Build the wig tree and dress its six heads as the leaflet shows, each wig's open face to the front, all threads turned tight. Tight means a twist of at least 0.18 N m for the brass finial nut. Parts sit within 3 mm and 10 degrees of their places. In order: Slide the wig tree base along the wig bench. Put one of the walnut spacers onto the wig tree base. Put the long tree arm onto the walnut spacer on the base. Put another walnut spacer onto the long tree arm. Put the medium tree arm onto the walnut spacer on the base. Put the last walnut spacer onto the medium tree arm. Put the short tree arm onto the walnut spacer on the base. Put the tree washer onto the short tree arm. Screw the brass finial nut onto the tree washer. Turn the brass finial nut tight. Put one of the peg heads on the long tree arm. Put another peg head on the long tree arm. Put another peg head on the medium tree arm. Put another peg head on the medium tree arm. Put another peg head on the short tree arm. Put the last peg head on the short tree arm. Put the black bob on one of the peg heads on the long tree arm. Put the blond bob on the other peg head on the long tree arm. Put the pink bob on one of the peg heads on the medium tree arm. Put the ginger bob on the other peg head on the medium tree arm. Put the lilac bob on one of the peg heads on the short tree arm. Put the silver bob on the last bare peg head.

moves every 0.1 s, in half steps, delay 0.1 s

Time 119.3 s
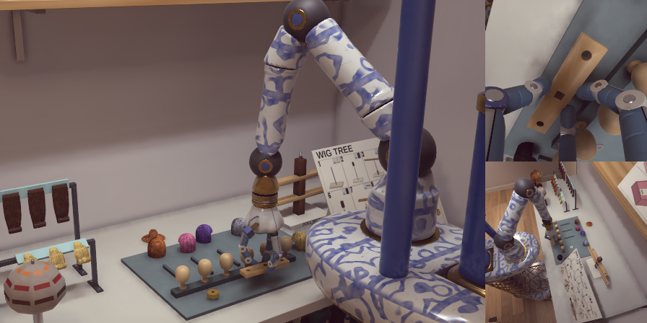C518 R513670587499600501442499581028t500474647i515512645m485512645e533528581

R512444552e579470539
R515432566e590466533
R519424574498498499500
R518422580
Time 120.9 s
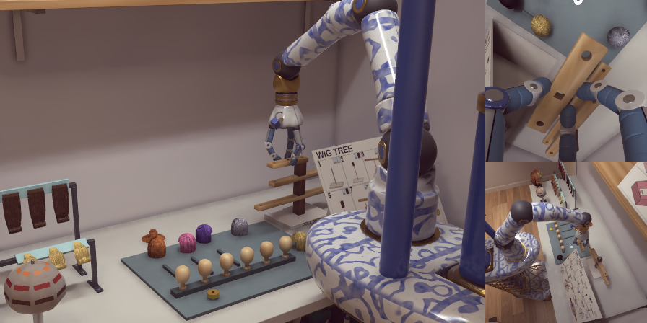C518 R530626660502600498438503578027t500474647i515512645m485511645e572525603

R527488609501498498500
R527496609
R524504606
R522508594501498498500
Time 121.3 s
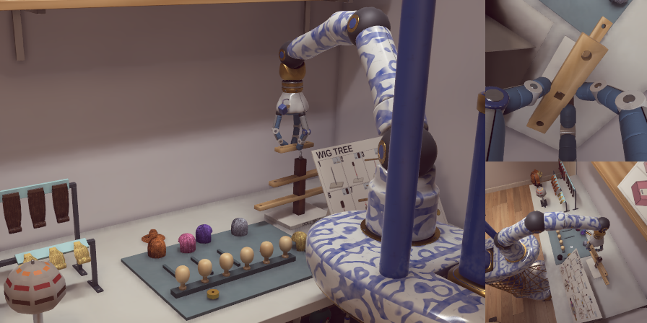C518 R536622683503600497437504578027t500474647i515512645m485511645e571538616

R516508575
R510506551
R505502526
hold
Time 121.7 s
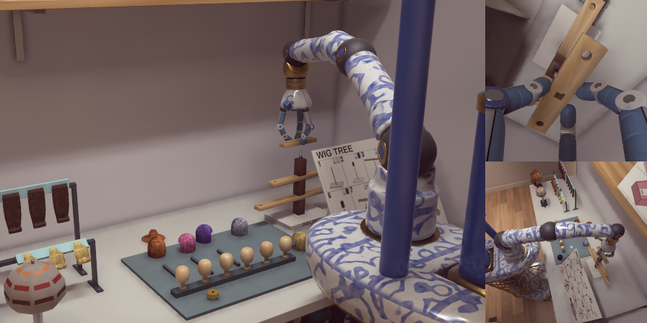C518 R540624699504600497436505577027t500474647i515512645m485511645e567556626

R499500502
hold
hold
R505506487501500498500
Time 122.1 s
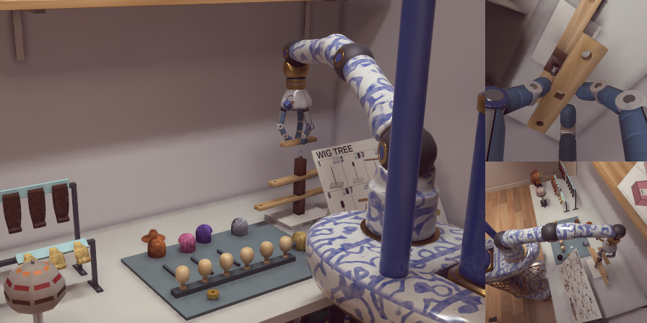C518 R540624700504600497436505577027t500474647i515512645m485511645e567558626

R511514476501498498500
R510518480
R504520491
R501522496
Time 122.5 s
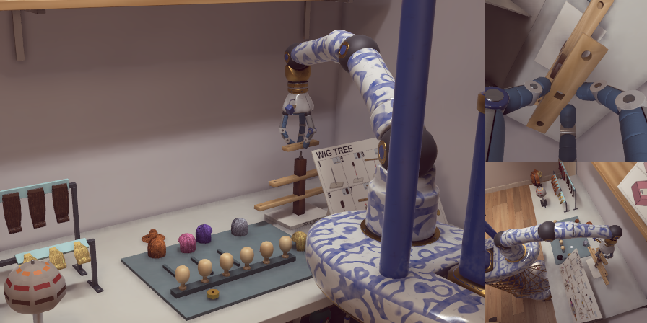C518 R542626697505600498436505577027t500474647i515512645m485511645e569552624

R501518498
R500518500
R500520500
R500520500
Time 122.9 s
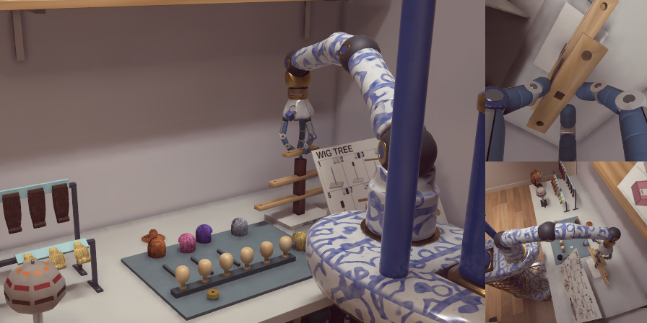C518 R542630697505600498436505576027t500474647i515512645m485511645e569553625

R500516500
R500508500
hold
R501500498
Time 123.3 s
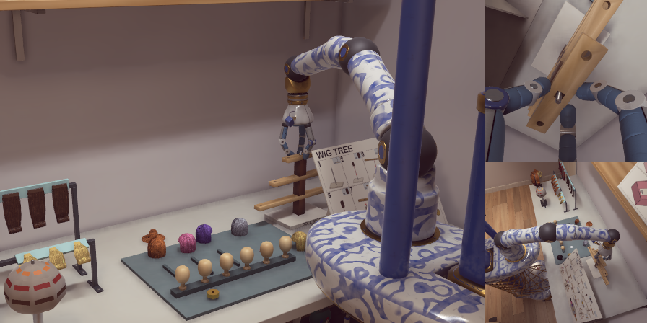C518 R542634697505600498436505576027t500474647i515512645m485511645e569554625

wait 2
Rt500505498i499496499m501497499
Rt500502500i500499500m501499500
Rt500499500i501500500m499500500
Rt500499500i501501500m499501500
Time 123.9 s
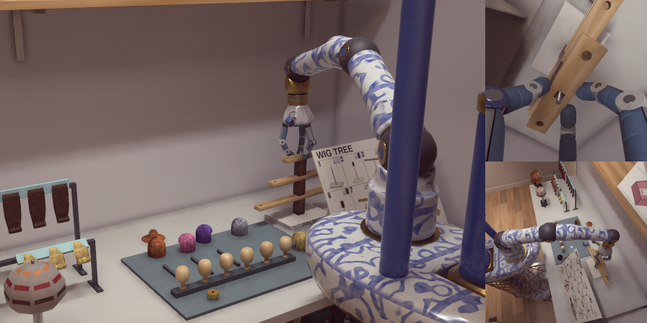C518 R542635697505600498436505576028t500473647i515512645m485512645e569554625

Rt500498500i502501500m498501500
Rt500498500i503501500m497501500
Rt500495499i508503500m492503500
Rt500493500i511504501m489504501
Rt500496500i510504501m490504501
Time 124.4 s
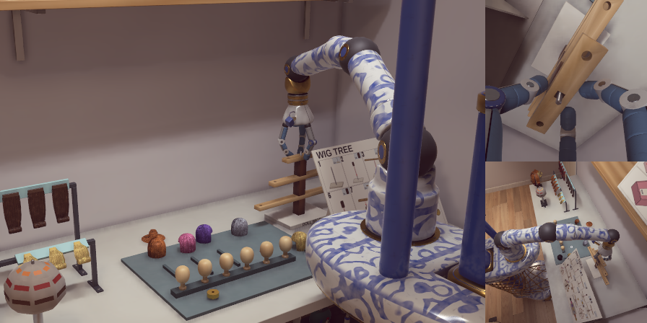C518 R542635697505600498436505576035t500470647i518514645m482513645e569554625

Ri507502501m493502501
hold
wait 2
Ri501500500
Rm499500500
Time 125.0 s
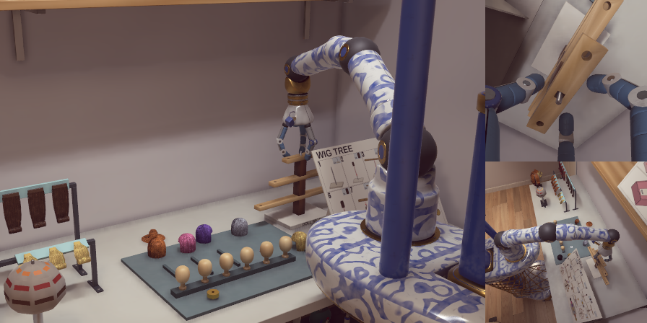C518 R542635697505600498436505576051t500466647i529517646m472517647e569554625

Rt500500499
hold
R500498500
R500486500
R500474500
R500462500e506490496
R500458500e506490496
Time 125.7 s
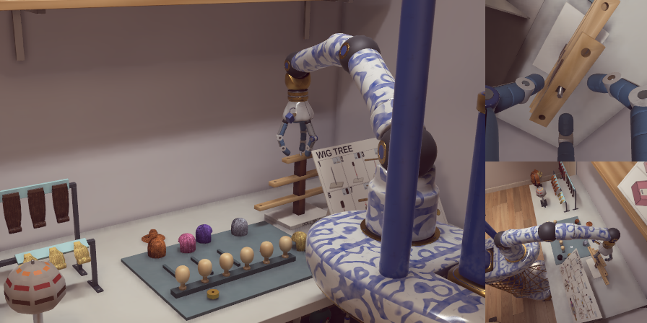C518 R542632697505600498436505576052t500466646i529517646m471517647e569553625

R500462500
R500472500
R499484502
hold
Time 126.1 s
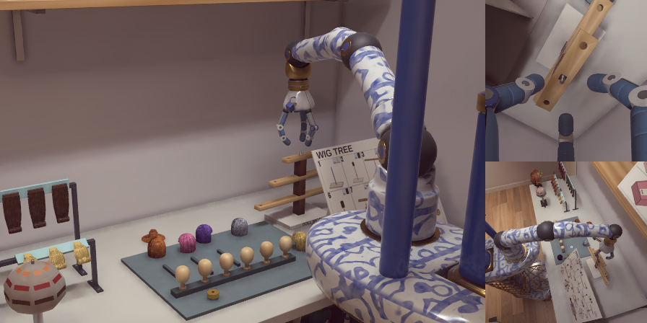C518 R542624697505600498436505576052t500466646i529517646m471517647e570551624

hold
hold
Rt500493502i506504502m494504502
Rt500481504i519511504m481511504
Rt500465503i533519502m467519502
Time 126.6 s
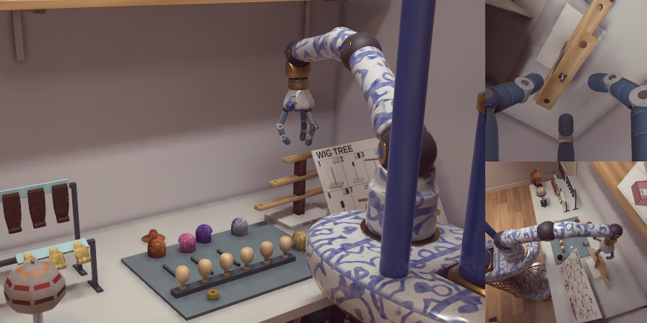C518 R542623697505600498436505576054t500465647i530517647m470517647e570551624

Rt500463499i534520498m466520498
Rt500472497i525515496m475515496
Rt500485497
Rt500493498
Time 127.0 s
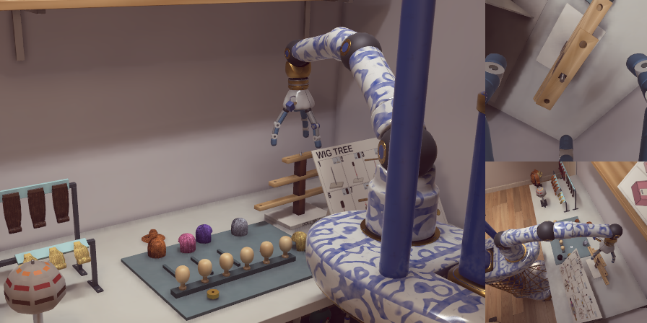C518 R542623697505600498436505576140t500422648i568539648m432539648e570551624

hold
Ri501500500
R497500497t500505500i498498500m502499500
R482500485500502500500t500513500i493495500m507496500
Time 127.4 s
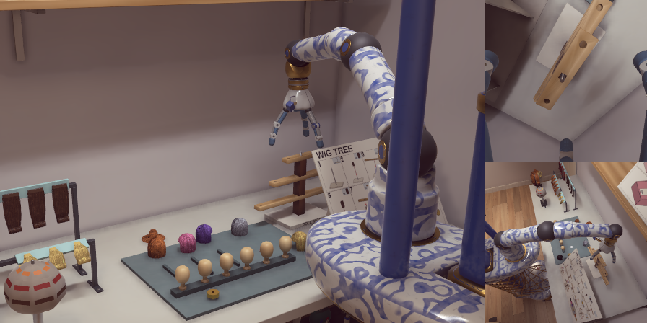C518 R542623697505600498436505576142t500418646i571541647m430541647e570551624

R464498471502506501500i490494500m510494500
R449498461502508501500t500510500i491495500m509494500
R442498456502508501500t500506500i491495500m509495500
R439500453500508500500t500505500i491495500m509495500
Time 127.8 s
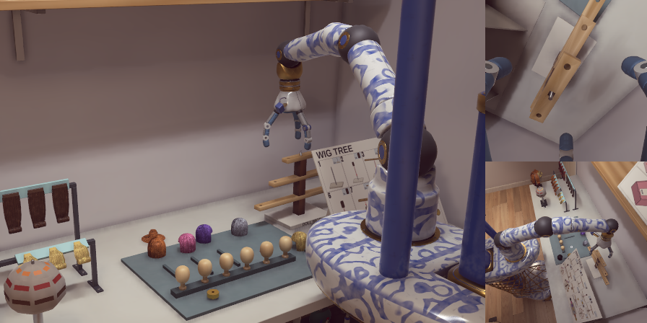C518 R533623690505600499439504579122t500432647i560535647m440535647e568547621

R438500450500510500500t500504500i491495500m509495500
R440502449501510503500t500505500i491495500m509495500
R444508446501510503500t500507500i491495500m509495500
R450512442499510502500t500508500i490495500m509494500
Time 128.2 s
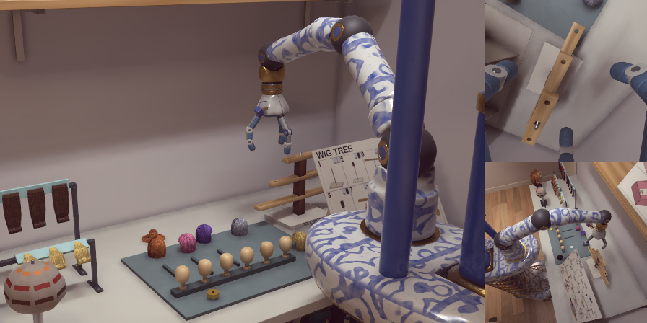C518 R520624680504600499445503583102t500438647i550529647m451529647e563541616

R453516439499508502500t500508500i490494500m509494500
R462524438499508502500t500508499i490494496m510494496
R471530435501510503500t500508500i490494492m510494492e495480481
R478536434501510503500t500508500i490494488m510494488
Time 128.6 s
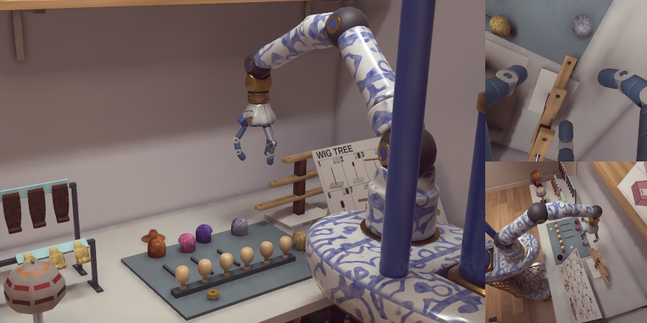C518 R512628668503600499450502586081t500447647i539523646m460523646e559536611

R486540437499510502500t500510496i490494489m510494489
R491548441500510500500t500512492i490494493m510495493
R496556445500508500500t500512489i491495497m509495497
R502558451499508502500t500512490i497499499m503499499
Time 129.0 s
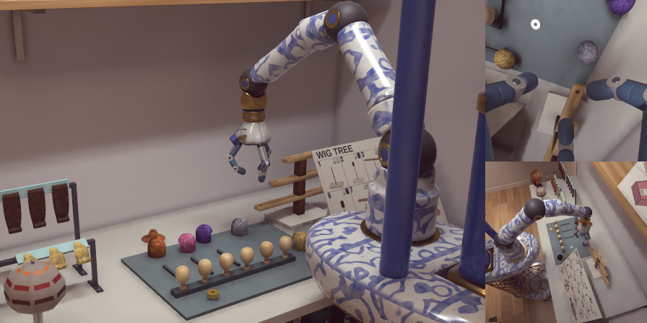C518 R508638653502600500457501590049t500461641i525514633m474515633e557533607

R505562455501510503500t500509493i496498499m504498499
R510566459501510503500t500507497
R511566461499508502500t500505499
R514566463500508500500t500501501i500499500m501499500
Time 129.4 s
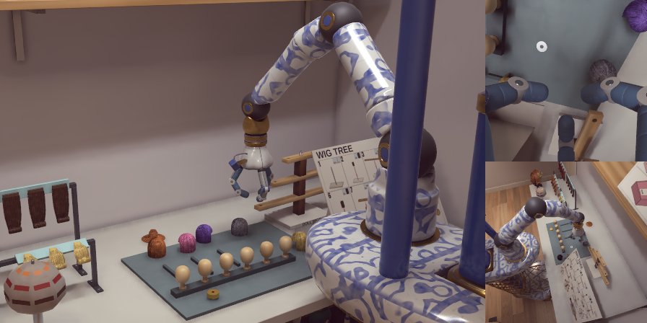C518 R509652644501600500463500593035t500473633i521512632m479512633e555533606

R514568465502510501500t500495501i497498498m504498498
R514568465501510503500t500502499i500500501m500499500
R514566465499508502500t500504499i500500501
R512554470500506500500i501501501m499501501
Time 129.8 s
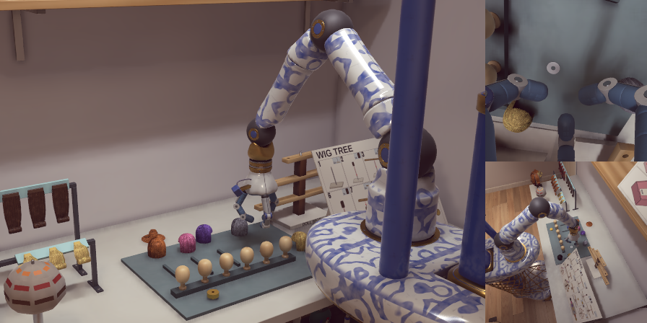C518 R512665637500600501469499595033t500471634i519511632m481511632e550537608

R509542478502506501500
R506522490
R501508496
R500500500
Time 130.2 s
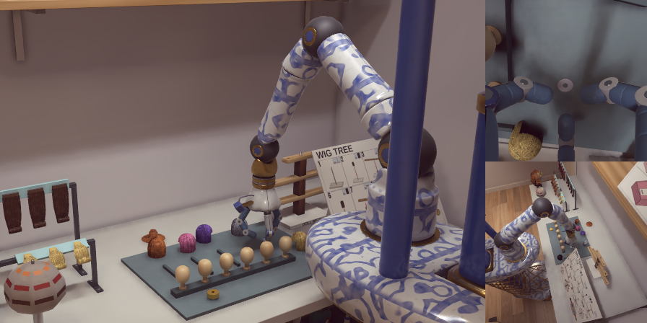C518 R514675632499600501473499596031t500477633i520512633m480512632e546541608

hold
hold
hold
R502516501
R504532501
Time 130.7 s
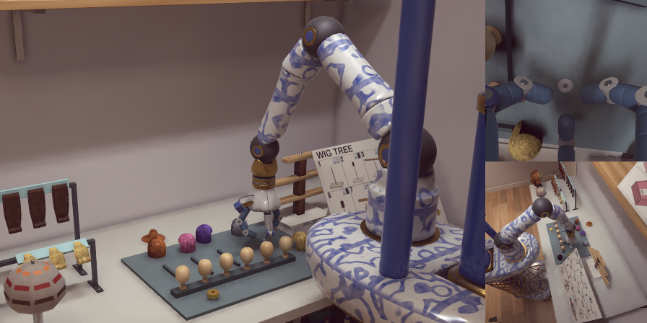C518 R514675632499600501473499596031t500477633i520512633m480512632e546541608

R504540501
R502536501
R500526500
R500516500
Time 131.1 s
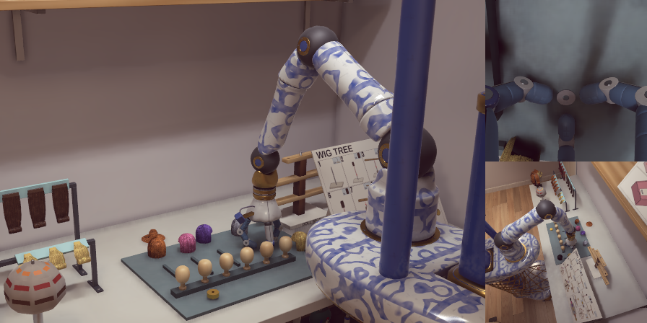C518 R514682633499600501473499596031t500477633i520512633m480512632e543547611

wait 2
Rt500502500i498499500m502499500
Rt500504500i496498500m504497500
hold
Rt500504501i496498501m504498501
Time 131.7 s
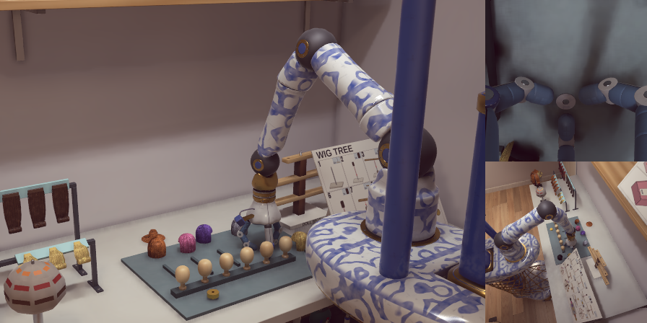C518 R514684633499600501473499596028t500478632i519511632m482511632e542548611

Ri496498501m504498501
Rt500503501i496498501m504498501
Rt500503500i496497500m504497500
Rt500504500i496497500m504497500
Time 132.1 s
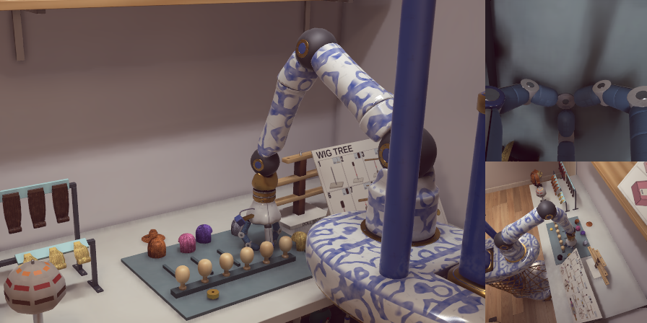C518 R514684633499600501473499596018t500482633i514509633m486508633e542548611

Rt500504500i496497500m504497500
R503504499t500500499i499499499m502499499
Rt500502498i496497497m504498497
Ri495497496m505497496
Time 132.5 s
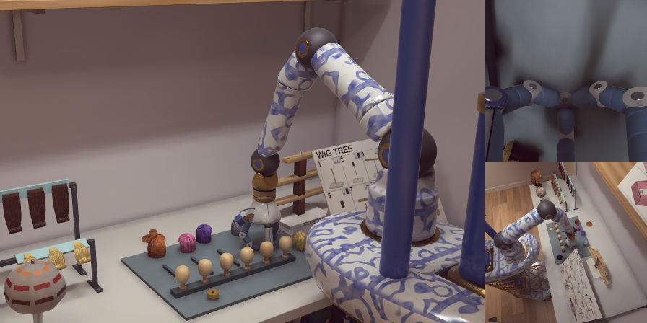C518 R514684633499600501473499596014t500484633i512507633m488507633e542548611

R501502498m504498497
R501496498i495498497
R501488498
R500482500
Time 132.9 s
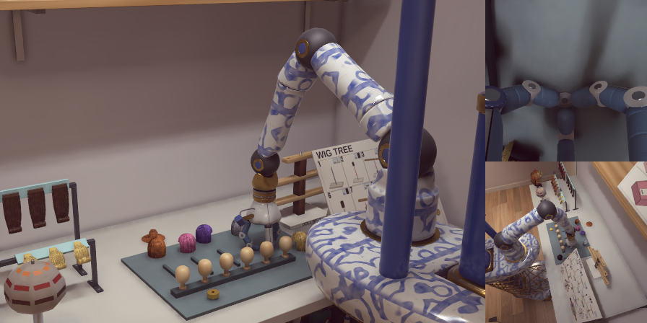C518 R514684633499600501473499596014t500484632i513507633m488507632e542548611

R499480502
R500480500
R500482500
R500488500
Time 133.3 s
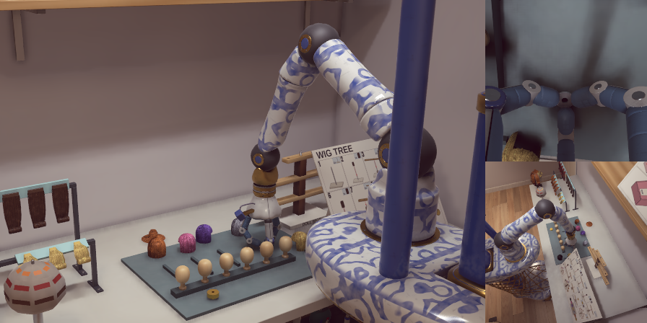C518 R514680633499600501473499596014t500484632i513507632m488507632e544545610

hold
hold
R506482513e519490505
R513460527e536478506
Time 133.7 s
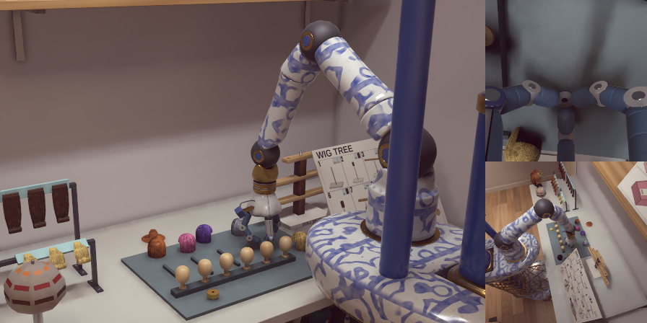C518 R514678633499600501473499596014t500484632i513507633m488507632e544544609

R522436543e551468502
R524420554500498500500
R526410559
R527408562
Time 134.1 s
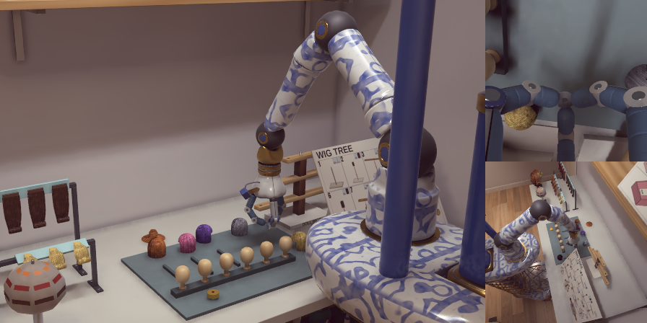C518 R518666641499600501473498596014t500484632i513507632m488507632e554537610

R529408565498498499500
R530410567
R531412570500498500500
R532416572
